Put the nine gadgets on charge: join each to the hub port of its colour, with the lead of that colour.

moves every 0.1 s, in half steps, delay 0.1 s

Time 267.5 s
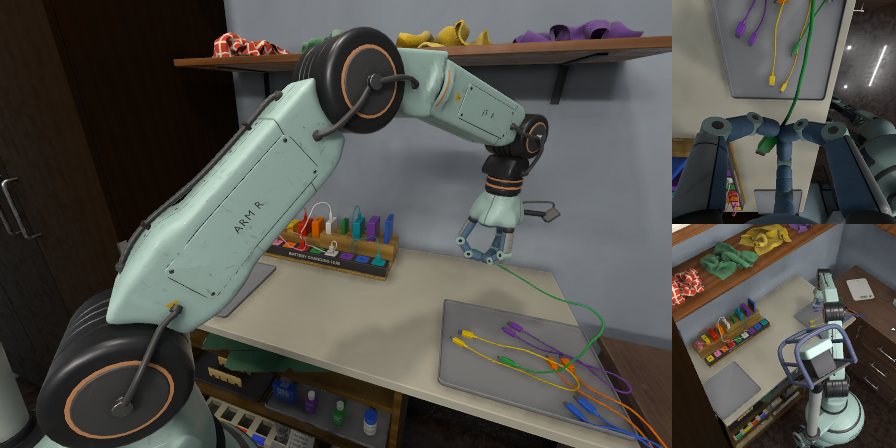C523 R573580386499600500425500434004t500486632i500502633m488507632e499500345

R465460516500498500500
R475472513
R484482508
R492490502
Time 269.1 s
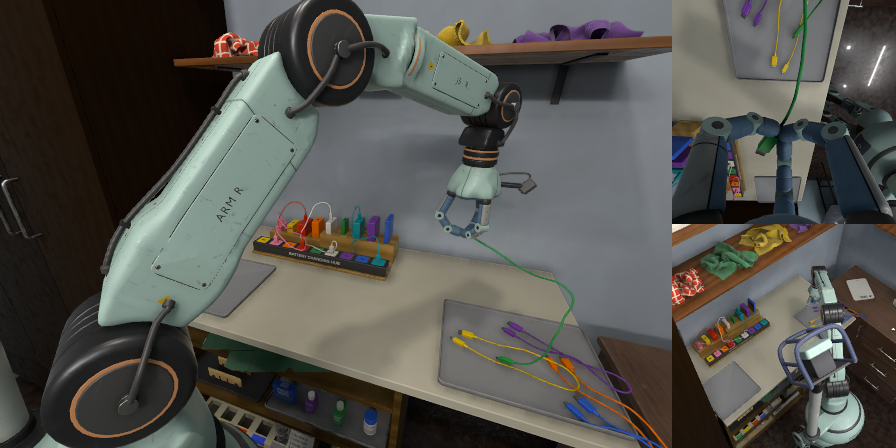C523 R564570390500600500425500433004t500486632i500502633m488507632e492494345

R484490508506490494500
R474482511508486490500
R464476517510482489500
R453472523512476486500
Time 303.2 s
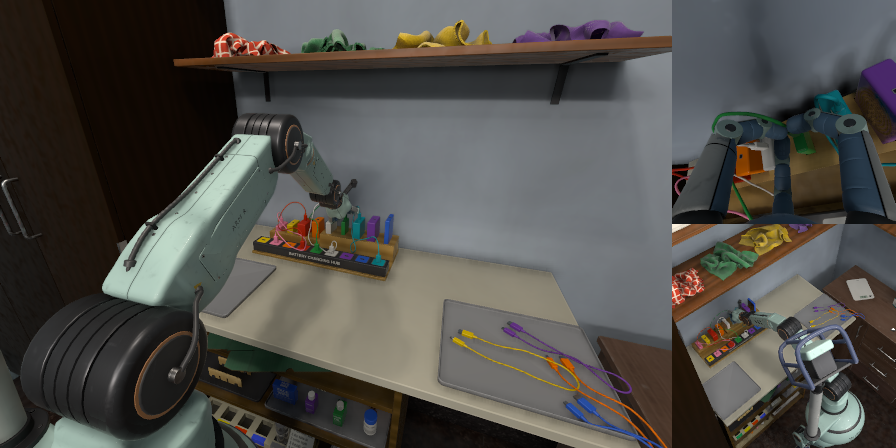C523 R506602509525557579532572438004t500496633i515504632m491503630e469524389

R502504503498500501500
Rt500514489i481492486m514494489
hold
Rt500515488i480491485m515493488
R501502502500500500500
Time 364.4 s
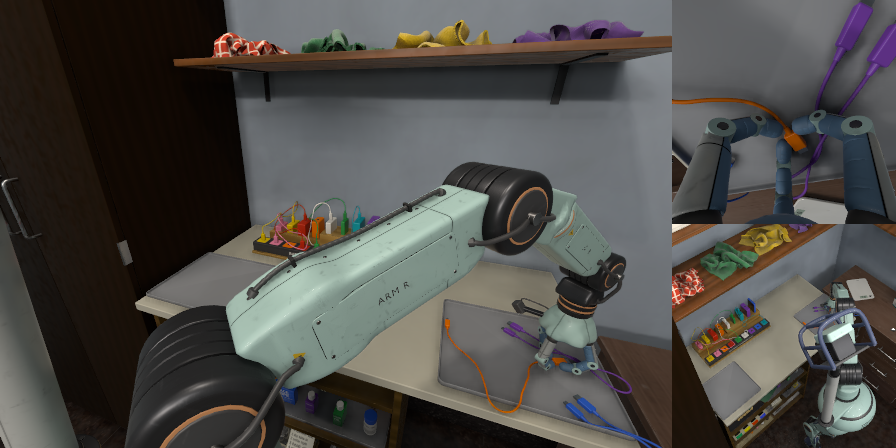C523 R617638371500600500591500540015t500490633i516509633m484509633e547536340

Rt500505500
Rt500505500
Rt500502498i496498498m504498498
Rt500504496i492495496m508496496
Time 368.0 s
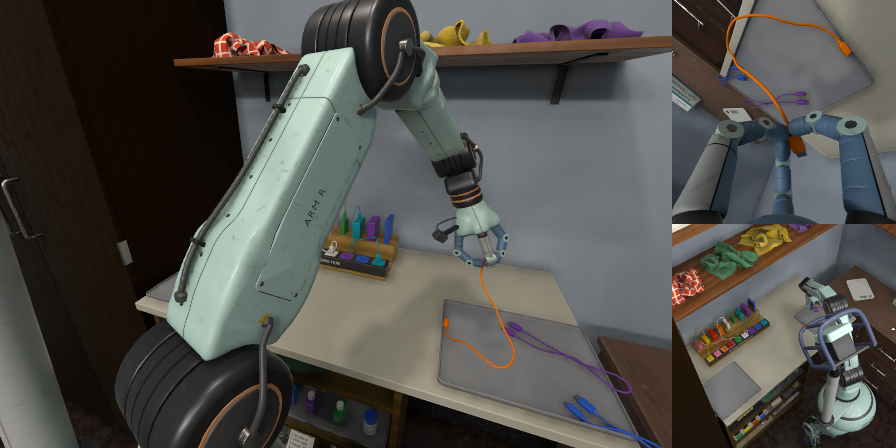C523 R579586392541589482513514598005t500498632i513507632m487506632e503492345

R411466547481442488500
R411470547481442488500
R410470548482442485500
R410470548482442485500
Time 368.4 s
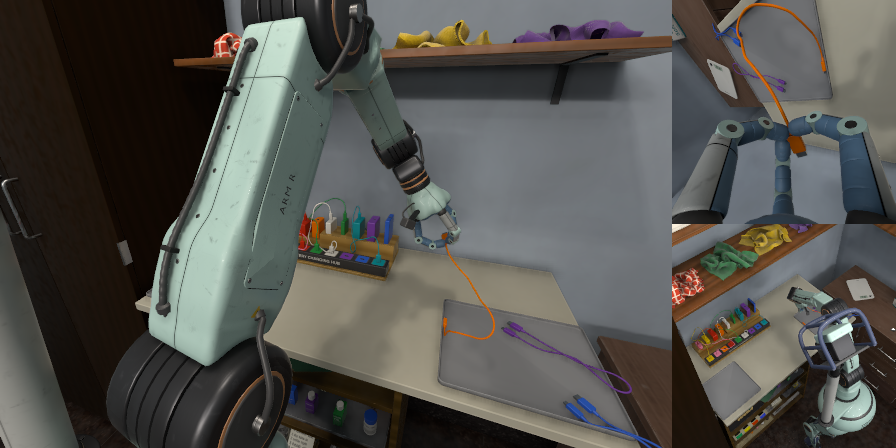C523 R560578403556582490472530591005t500498632i513507632m487506632e489485342

R411470547483442484500
R411470547485440483500
R410470548485440483500
R408470549487442482500
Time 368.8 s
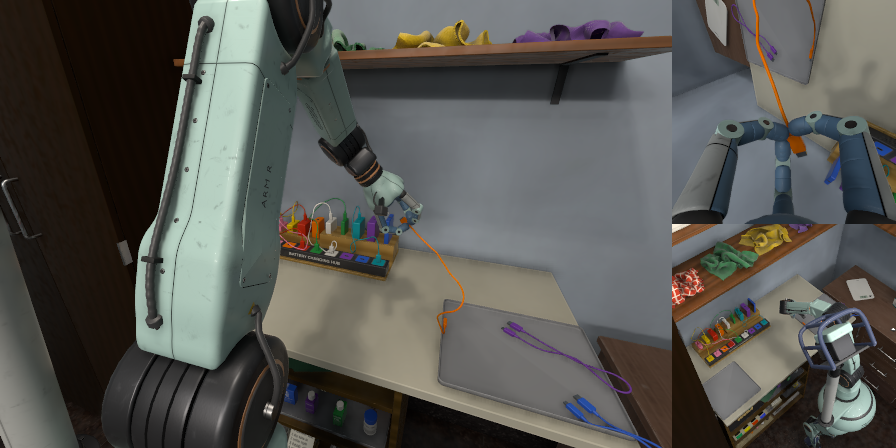C523 R540571414567574508441546566005t500498632i513507632m487506632e479481337

R408470549488442479500
R408470549489442478500
R409474550488444477500
R409484555487444475500
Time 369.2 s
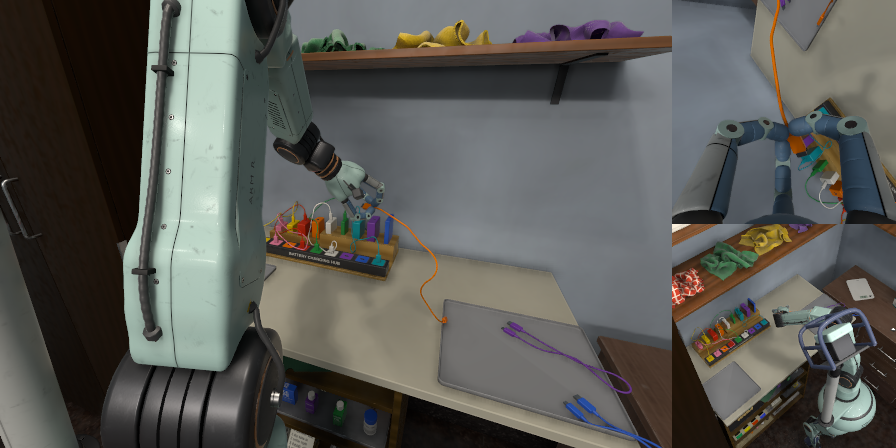C523 R520564425569565532428562531005t500498632i513507632m487506632e472478332

R413496557487444475500
R419510559484448474500
R421522562483450473500
R423534565482450471500
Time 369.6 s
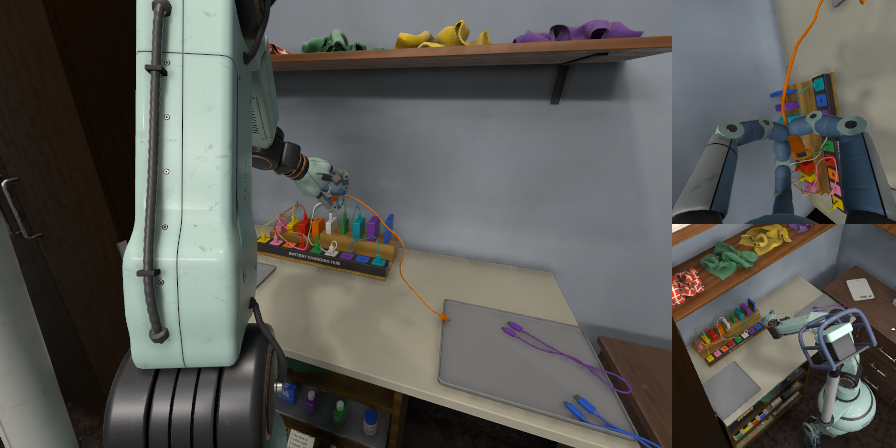C523 R500563438564556553437577495005t500498632i513507632m487506632e468479334

R427544565482452471500
R431556567482454471500
R433564571482456471500
R434566573484456470500
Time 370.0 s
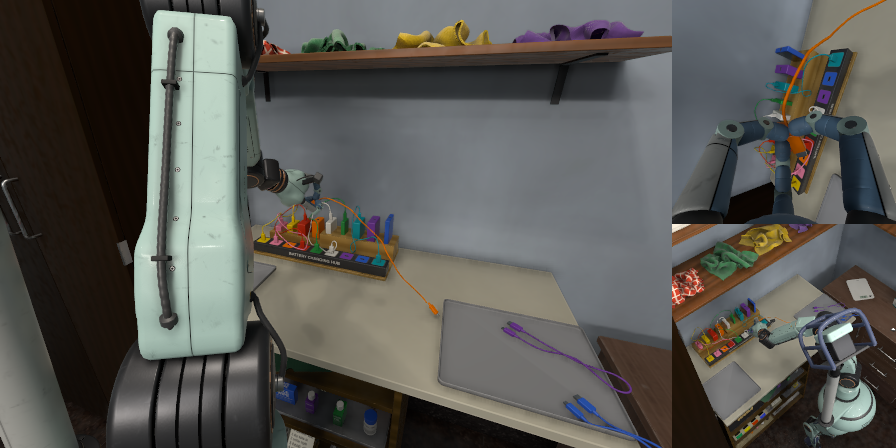C523 R484572453555551566463586464005t500498632i513507632m487506632e463485346

R436566572487456471500
R436566569488458472500
R441564568491462473500
R449562570494466475500
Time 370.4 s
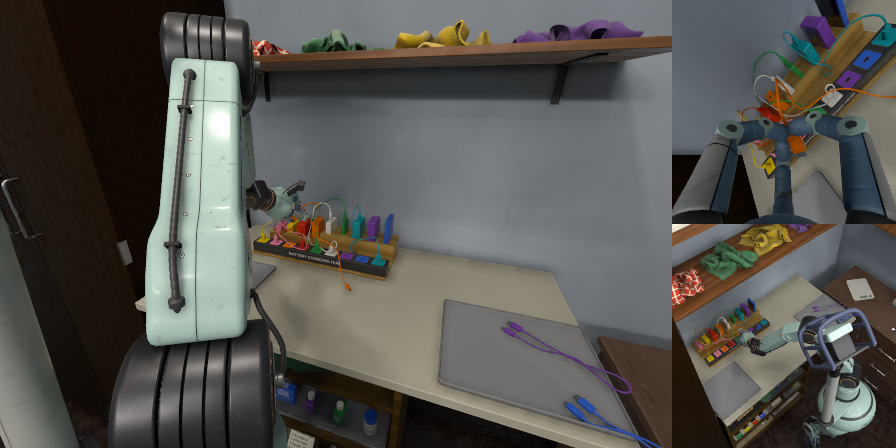C523 R468586469543548576497585448005t500498632i513507632m487506632e458496361

R459556571496470479500
R471548569499476482500
R482542567502482485500
R491534559505488490500
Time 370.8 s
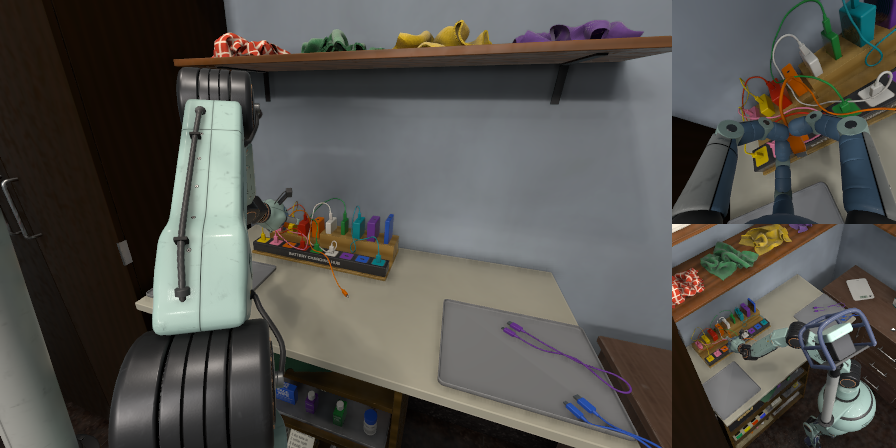C523 R458598484533545583524581447005t500498632i513507632m487506632e454509373

R501526551505492492500
R510516540505496497500
R512510532506500499500
R509506523
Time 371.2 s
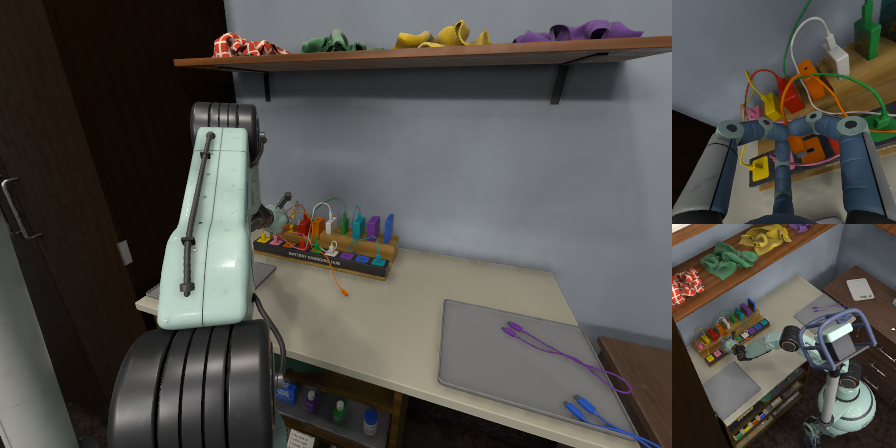C523 R457604496530540586533581451005t500498632i513507632m487506632e454520380

R506504513
R503502505
hold
hold
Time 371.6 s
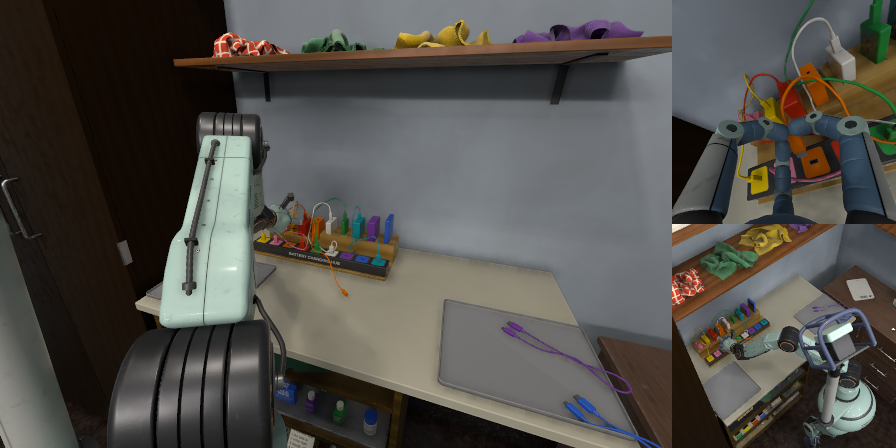C523 R459605499531539587533581452005t500498632i513507632m487506632e454523382

hold
hold
hold
hold
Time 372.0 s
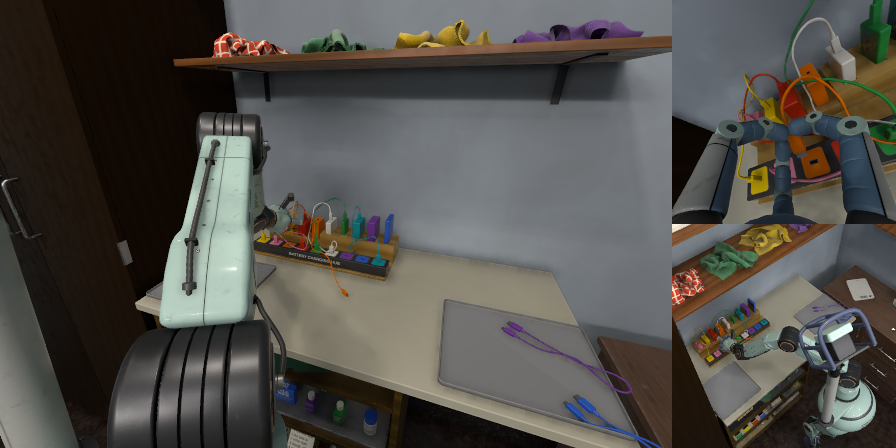C523 R459605499531539587533581452005t500498632i513507632m487506632e454523382

hold
hold
hold
hold
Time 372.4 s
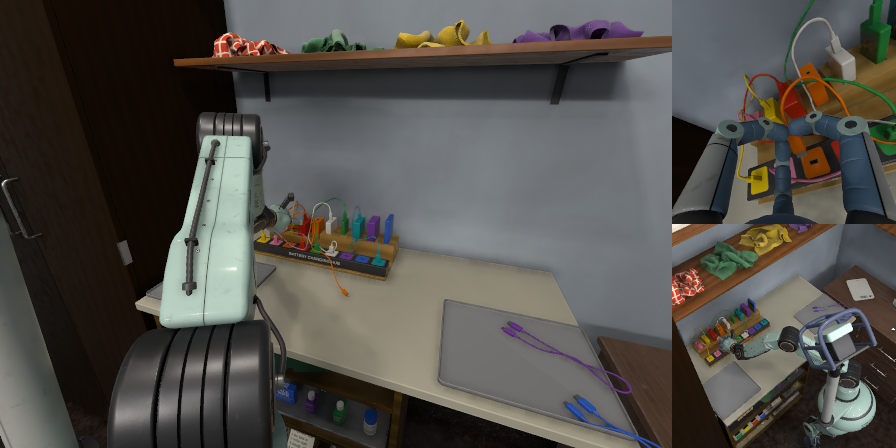C523 R459605499531539587533581452005t500498632i513507632m487506632e454523382

hold
hold
hold
hold
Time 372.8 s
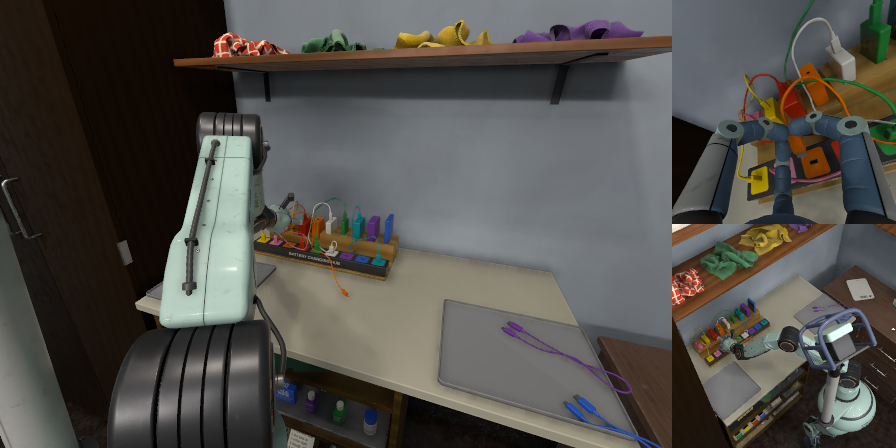C523 R459605499531539587533581452005t500498632i513507632m487506632e454523382

hold
R501506502498498501500
R499514503497494502500
R500524504494486506500
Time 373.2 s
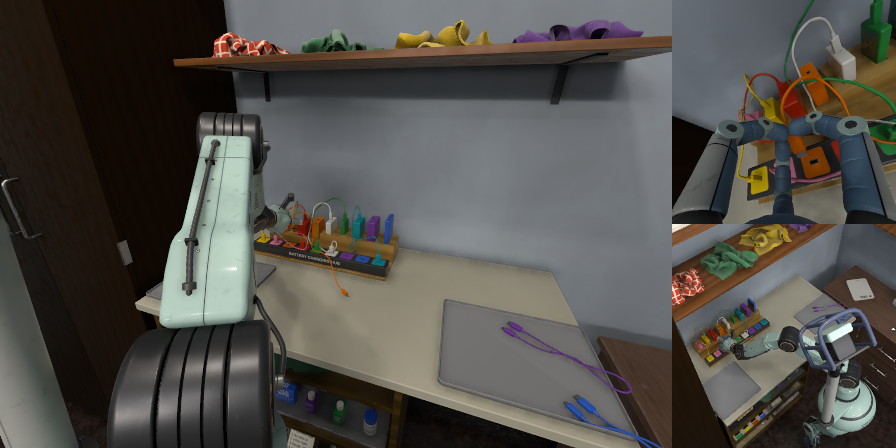C523 R459605499530539587533581452005t500498632i513507632m487506632e454523382

R500532507491482508500
R500536507490482506500
R500536507489482505500
R500528504489486505500
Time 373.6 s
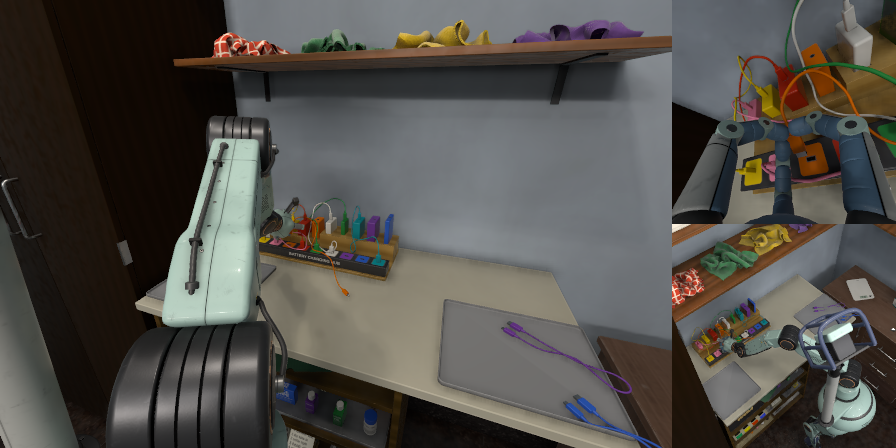C523 R458612501518545587535580451005t500498632i513507632m487506632e458525383

R499518503490492503500
hold
hold
hold
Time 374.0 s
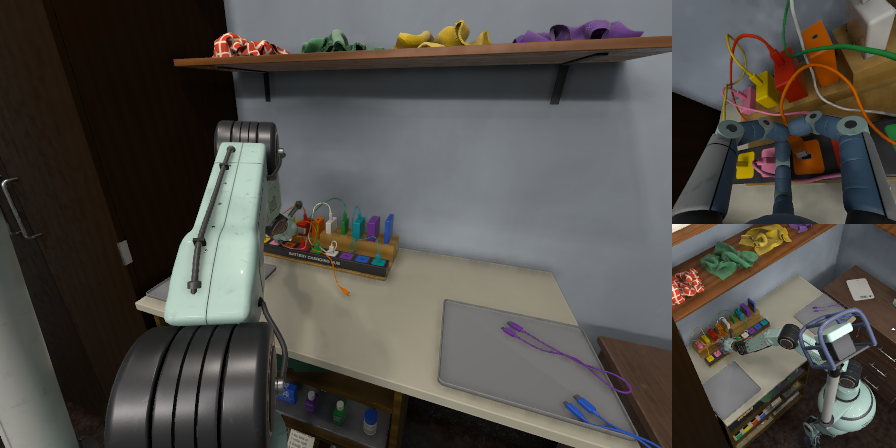C523 R458616501512551585537577448005t500498632i513506632m487506632e460526384

hold
hold
R502504499
R502508499
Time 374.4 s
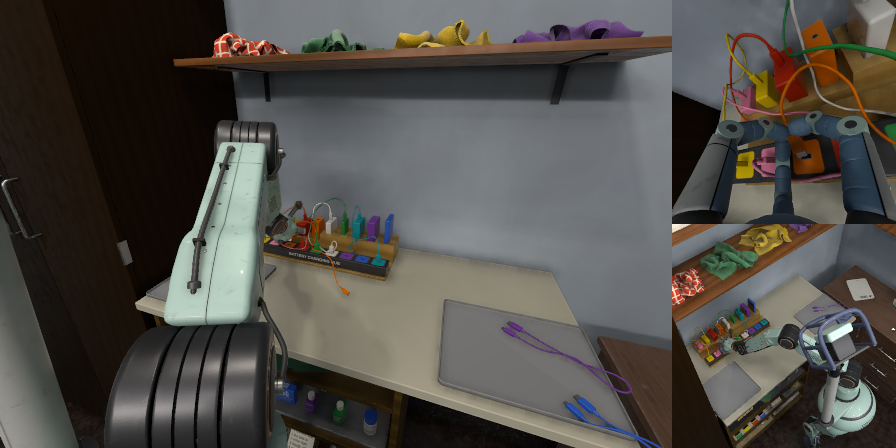C523 R458616501512551585537577448005t500498632i513506632m487506632e460526384

R503510498
R503512501
R499512503
R497512502t500503498i494498497m505499497
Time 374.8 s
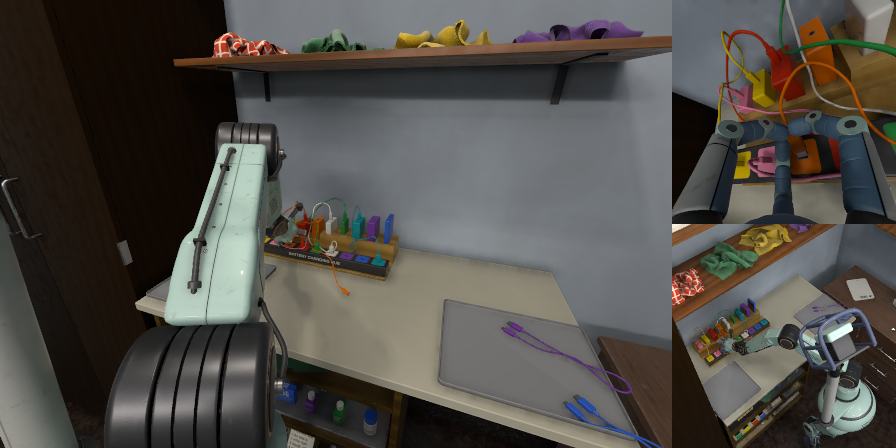C523 R458618501512551585537577448005t500497632i513506632m487506632e460527385

R500498500t500502499i495499498m504499498
R502496499
Rt500504497i493498496m506498497
hold
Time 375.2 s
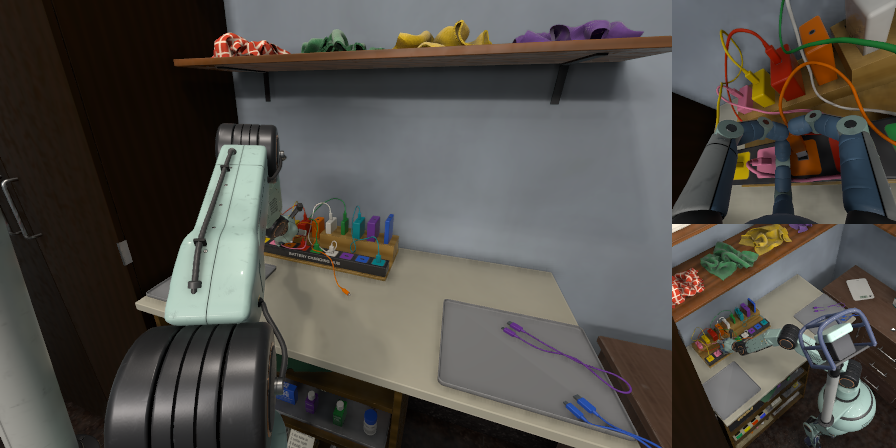C523 R458618501512551585537577448006t500497632i514506632m487506632e460528385

Rt500505496i492497495m508497495
hold
Rt500506496i490496495m509496495
R499504498
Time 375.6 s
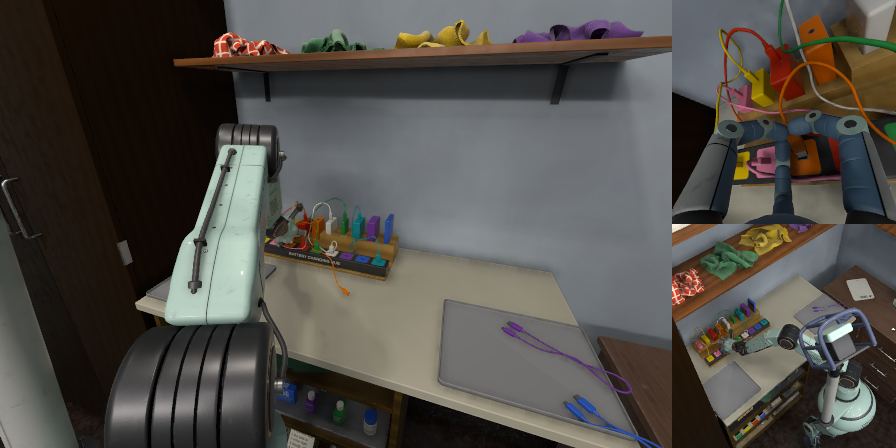C523 R458618501512551585537577448005t500497632i514506632m487506632e460528385

R498506501
R497508502
R497508502t500507495i489496493m509496494
hold
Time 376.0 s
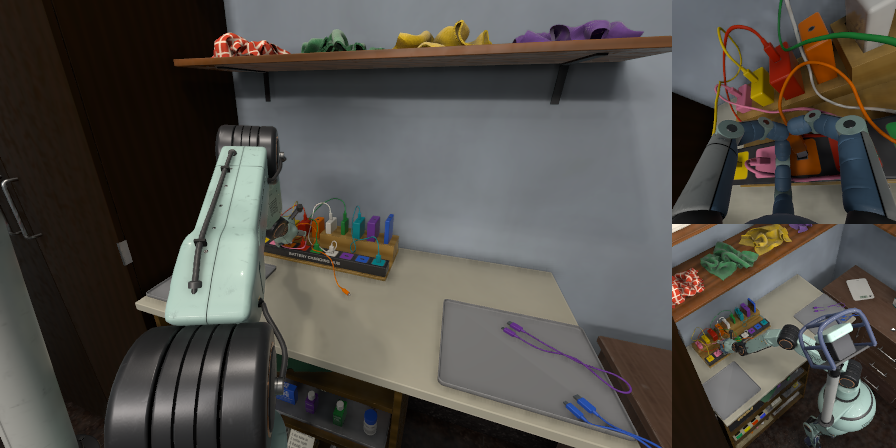C523 R458619501512551585537577448005t500497632i513505632m488505632e460528385

hold
hold
R502498499
R502494499
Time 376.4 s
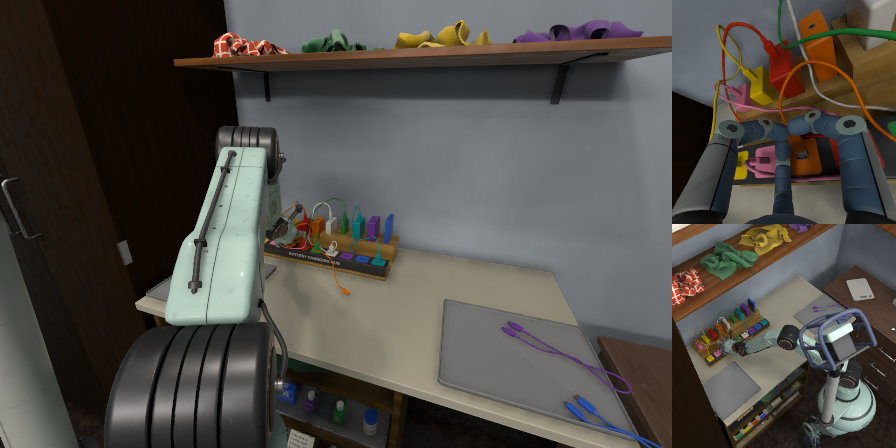C523 R458620501512551585537577448004t500498632i513505632m488505632e460529385

R502492499
R502492499500500500500
R500494500
hold
